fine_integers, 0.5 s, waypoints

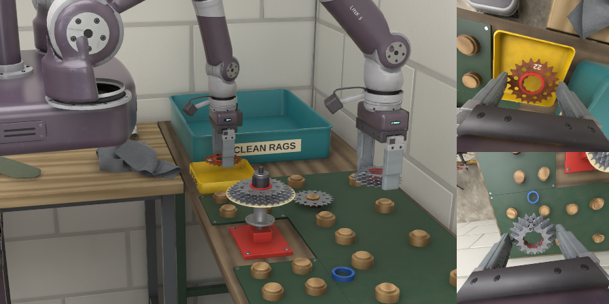R 559 -194 205, 0 0 -100, -1 100 0, 84. L 430 361 60, 0 0 -100, 4 100 0, 92. Base. Camera -35 -1293 670, 26 91 -33, 96 -28 0
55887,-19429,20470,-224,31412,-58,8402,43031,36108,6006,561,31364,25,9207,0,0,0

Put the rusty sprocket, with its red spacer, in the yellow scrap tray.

55895,-19441,20507,-224,31413,-38,7182,42907,35277,1860,561,31349,37,8000,7,9,0
